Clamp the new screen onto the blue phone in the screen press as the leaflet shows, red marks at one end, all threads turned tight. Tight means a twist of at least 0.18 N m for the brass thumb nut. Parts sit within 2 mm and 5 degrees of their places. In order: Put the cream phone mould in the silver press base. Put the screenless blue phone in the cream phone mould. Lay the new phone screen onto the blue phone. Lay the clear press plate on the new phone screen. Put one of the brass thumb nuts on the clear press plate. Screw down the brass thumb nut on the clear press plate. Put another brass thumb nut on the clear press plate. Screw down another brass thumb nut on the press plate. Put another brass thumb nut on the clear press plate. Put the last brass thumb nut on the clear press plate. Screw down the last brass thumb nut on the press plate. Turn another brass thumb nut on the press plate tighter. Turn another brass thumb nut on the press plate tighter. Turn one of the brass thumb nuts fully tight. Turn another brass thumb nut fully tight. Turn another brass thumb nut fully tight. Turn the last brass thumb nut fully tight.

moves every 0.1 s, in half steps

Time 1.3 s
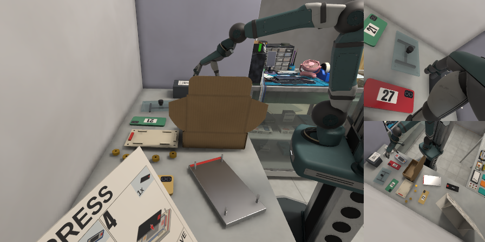C528 R530569482500600501410500543096t515488623i521606624m504606625e636502435

hold
R500498500
R500490500e500490500
R500480500e500480500
R500470500e500468500
R500464500e500462500
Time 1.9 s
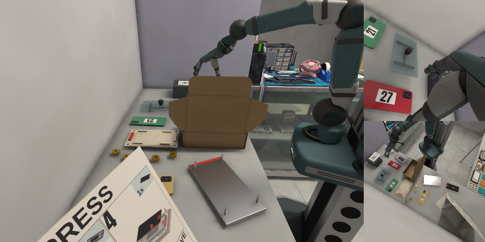C528 R530566482500600501410500543096t515488623i521606624m504606625e636499434

R500454500e500458500
R500446500e502458500
R500448500e502458500
R500456500e500458500
R500458500e500458500
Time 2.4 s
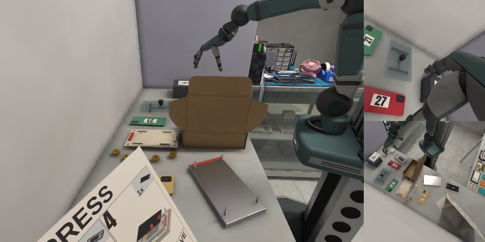C528 R530553482500600501410500543096t515488623i521606624m504606625e636488434

R500458500e500458500
R500460500e500458500
R500458500e500458500
R500460500e500458500
R500460500e500458500
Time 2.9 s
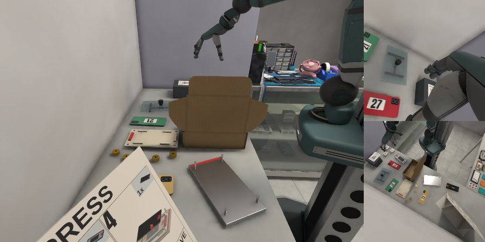C528 R530543482500600501410500543096t515488623i521606624m504606625e636476434

R500458500e500458500
R500458500e500458500
R500456500e500458500
R500460500e500458500
R500458500e500458500
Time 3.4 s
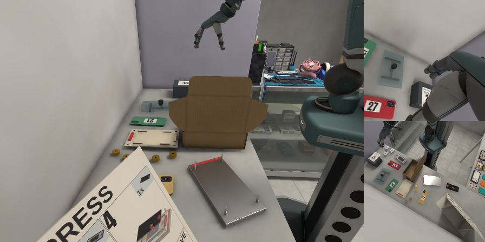C528 R530532482500600501410500543096t515488623i521606624m504606625e636465434

R500460500e500458500
R500458500e500458500
R500460500e500458500
R500458502e500458500
R502458502e500458500
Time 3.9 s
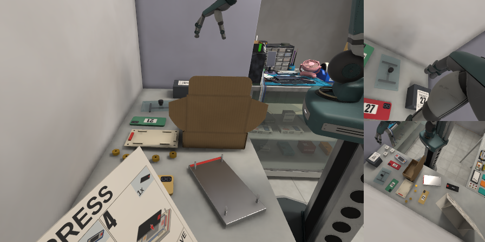C528 R530520482500600501410500543096t515488623i521606624m504606625e636454434

R500458500e500458500
R500460500e500458500
R500460500e500458500
R500462500e500458500
R500468500e498458500
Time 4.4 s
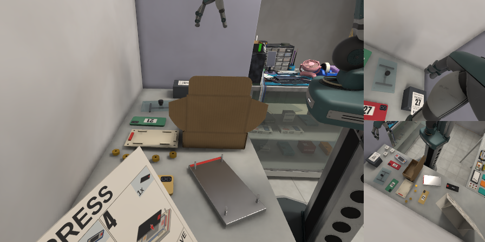C528 R530510482500600501410500543096t515488623i521606624m504606625e636443434

R500478500e498468500
R500488500e500484500
R500496500
hold
hold
R498498496t500501500i500499500m500499500
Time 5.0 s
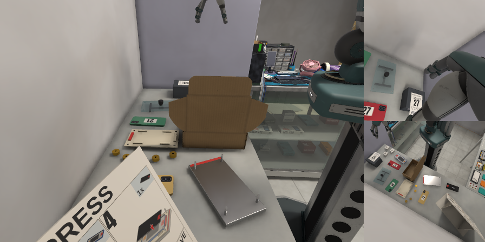C528 R530507482500600501410500543096t515488623i521606624m504606625e636439435

R489502474500494502500t500505501i500495501m500495500
R478504449502486504500t500504501i500494501
R469508419502480506500t500508501i500493501m500495500
R467510401502476506500t500507500i500494500m500495500
R466510389502474506500t500506500i500495500m500495500
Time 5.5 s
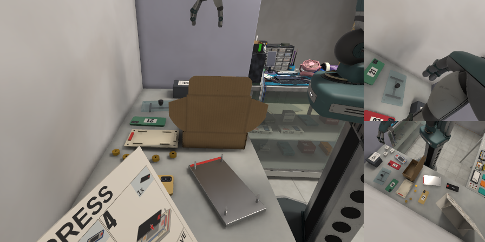C528 R523508465496600502404496529085t515498624i521596626m504599625e636439433

R470510387500474508500t500505500i500496500m500495500
R474512383500474508500t500506500i500495500m500495500
R480512383500474508500t500506500i500495500m500495500
R486510380498474508500t500505500i500496500m500495500
R492510380498474508500t500505500i500495500m500495500
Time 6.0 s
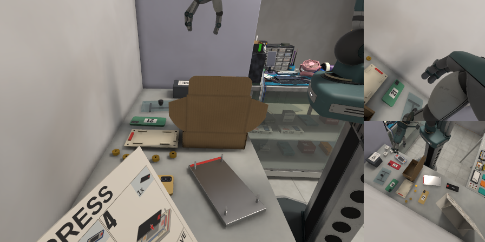C528 R518511439490599502401490509071t515504624i521590625m504592625e637439431

R498510378498474508500t500505500i500495500m500495500
R504512380498474506500t500505500i500495500m500495500
R508512380498474506500t500505500i500495500m500495500
R514512379498474508500t500505500i500495500m500495500
R520510381496474508500t500504500i500495500m500495500
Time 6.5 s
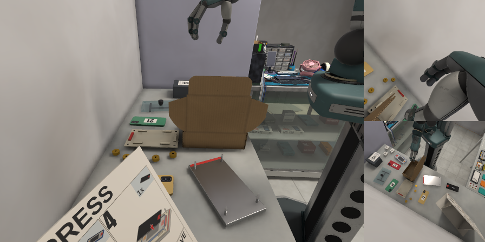C528 R519514407482598498403482483055t515512624i521581625m504584625e638439429

R526510381496474508500t500504500i500495500m500495500
R530510383496474506500t500504500i500495500m500495500
R534512385496474506500t500504500i500495500m500495500
R540512389496474506500t500504500i500495500m500495500
R546512388496474506500t500504500i500495500m500495500
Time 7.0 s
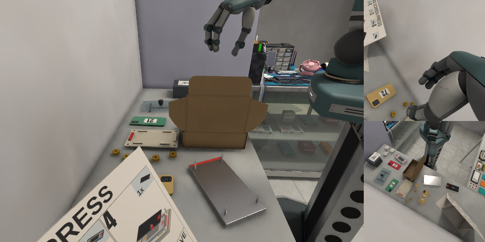C528 R526517381478597493409477464043t515517624i521574625m504577625e639439428

R552510392494474506500t500504500i500495500m500495500
R556510394494474506500t500504500i500495500m500495500
R560510396494474506500t500504500i500495500m500495500
R567512400494474506500t500504500i500495500m500495500
R571512402494474504500t500504500i500495500m500495500
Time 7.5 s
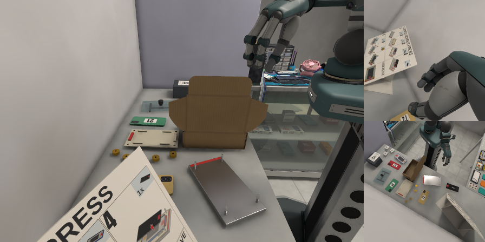C528 R542520352475595483423469444029t515523624i521566626m504569625e639439426

R575512405494474504500t500504500i500494500m500495500
R579512409494474504500t500504500i500494500m500495500
R583510413494474504500t500504500i500494500m500495500
R587510417494474504500t500505500i500494500m500495500
R587512423494474504500t500505500m500495500
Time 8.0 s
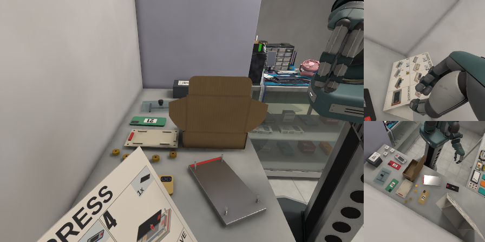C528 R562523330475593473439464430015t516529624i521557626m504561625e639439424

R584512433494478502500t500505500m500495500
R576510443494480502500t499505500m500495500
R561506458494484502500t499505500
R543504471496490500500t500505500
R524502485498494500500t500503499i500498499m500499499
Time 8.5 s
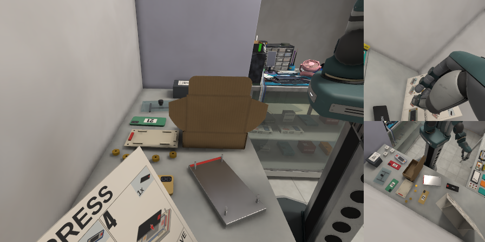C528 R576525319478592466450460424004t515537624i521556626m504555625e640439422

Rt501506498i500495498m500498499
Rt500501500i501500500m499500500
Ri500502501m500501501
B501500499
B506500493
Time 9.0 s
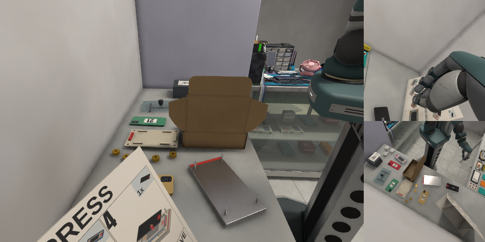C528 R577525319478591466450459423002t515538624i521555626m504555626e640439422

R500500500 B517500481
R496500502 B530499466
B542498452
R494500504 B552497441
B560497435
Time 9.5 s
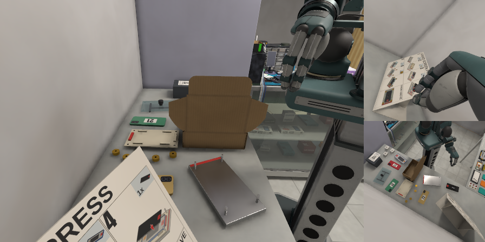C528 R544525343473591470439459432002t515538624i521556626m504556626e625439433

B564496430
R498500502 B567495425
B566495425
B564496431
R503498501500500500500 B558496437
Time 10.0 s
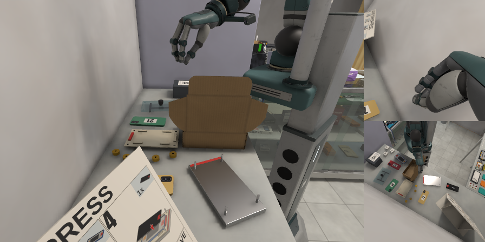C528 R501525389466591477424460449002t515538624i521556626m504556626e600439460

B551497444
B541498455
B529499469
R502500496 B516499482
R504500495
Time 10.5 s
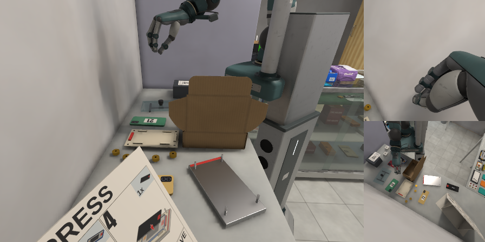C528 R481525423464591482417460460002t515538624i521556626m504556626e589439478

R504500495
hold
hold
hold
hold
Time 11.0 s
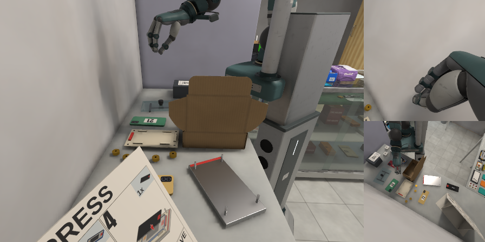C528 R482525422464591483418460460002t515538624i521556626m504556626e589439478

hold
R501524502
R499550503
R499578503
R498592501
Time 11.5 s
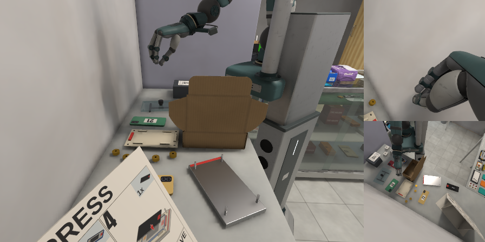C528 R482537423464592483417460460002t515538624i521556626m504556626e584440475

R499600503
R499602503
R501602502
R500602500
R500600500
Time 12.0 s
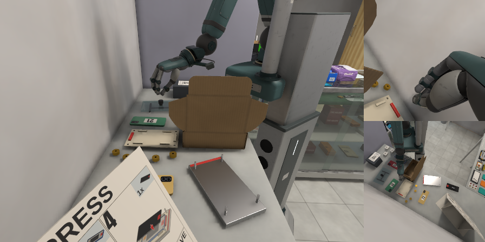C528 R482563423463591483417460461002t515538624i521556626m504556626e563448465

R500598500
R501588502
R501574502
R500552500
R500536500
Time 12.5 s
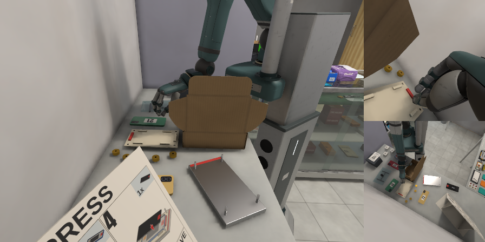C528 R482583423463591483417460461002t515538624i521556626m504556626e546461457

R501518502
R501506502
hold
hold
R486502500502502492500
R468504499503504483500
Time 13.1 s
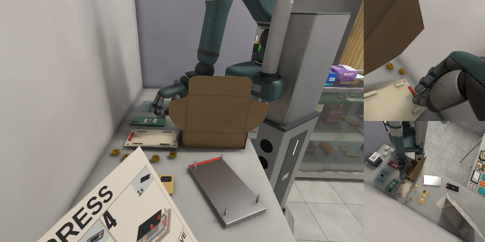C528 R481584423465592484416461461002t515538624i521556626m504556626e544462457

R455508501506506480500
R449510502506508477500
R445510503507510474500
R445508503507510474500
R446510505507508474500
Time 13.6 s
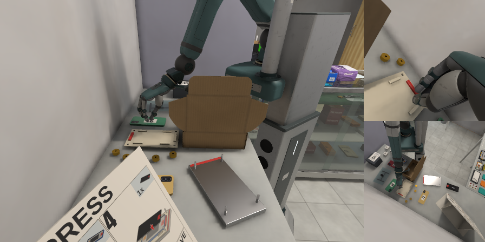C528 R468587423485598490408483466002t515538624i521556626m504556626e542464458

R446512505507508474500
R442514495507508474500
R445520481507506474500
R456526459506500480500
R469530439504494488500
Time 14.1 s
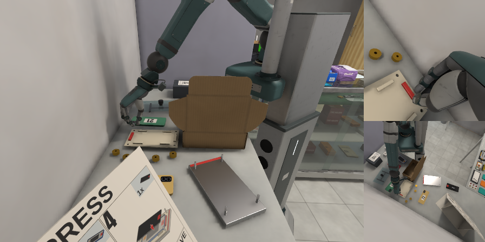C528 R455592419508600497405506470002t515538624i521556626m504556626e534474456

R484530424502490496500
R494530422500488500500
R502534430498488501500
R503540443498490501500
R504538466
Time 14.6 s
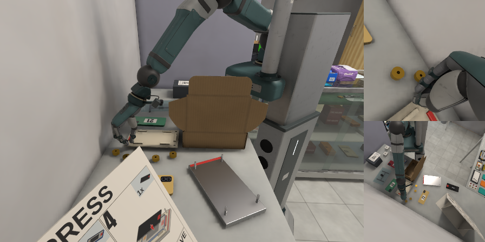C528 R453601402510599499408509461002t515538624i521556626m504556626e530486447

R503532486
R501518497
hold
hold
hold
hold
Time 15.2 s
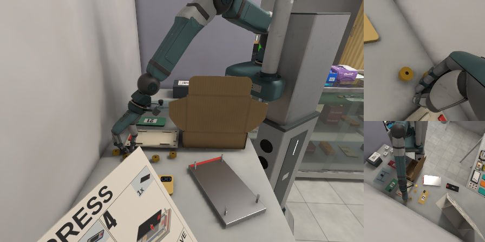C528 R454605400510600498408508461002t515538624i521556626m504556626e529489445

R497500509500500500500
R493500514500502500500
R490498518500504500500
R489498517
R489500517500504500500
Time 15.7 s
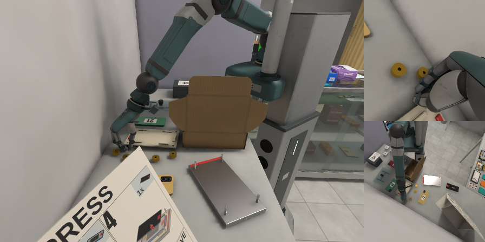C528 R451605403510600498408508462002t515538624i521556626m504556626e528489447

R489500519
R490500521500504500500
R489500519500504500500
R490500518
R492500517500502500500t499500500
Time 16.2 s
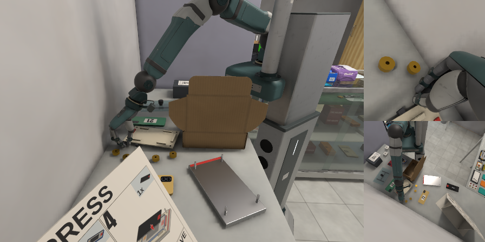C528 R449605408510600498407508465002t516538624i521556626m504556626e527489449

R494498516500502500500
R494496513500502500500
R497482507500502500500
R500466507
R505462533501500504500
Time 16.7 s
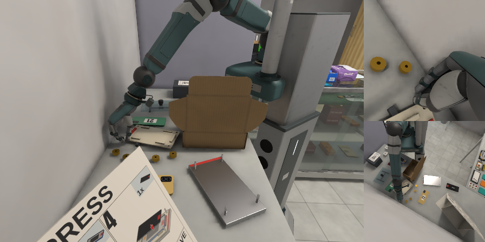C528 R448601411509600498406508467002t515538624i521556626m504556626e527487451

R509472561502500511500
R516484571504496514500
R523492564508490516500
R527498542511484517500
R529500519511480517500
